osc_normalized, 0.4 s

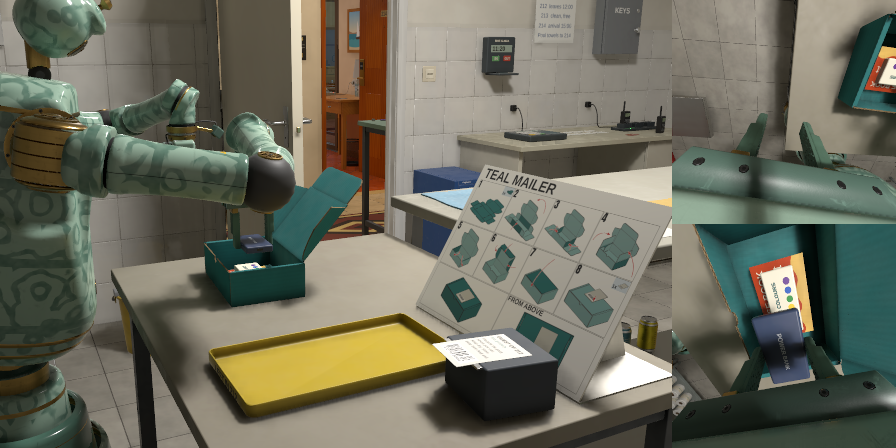R 459 -57 109, -1 -1 -100, 100 -7 -1, 55. L 405 250 162, -1 1 -100, -17 -98 -1, 46. Base. Camera 13 -1315 478, 44 87 -25, 89 -45 0

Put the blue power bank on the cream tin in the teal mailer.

[0.024, 0.237, 0.000, 0.000, 0.000, 0.000, 0.08, 0.000, 0.000, 0.000, 0.000, 0.000, 0.000, 0.16, 0.000, 0.000, 0.000]
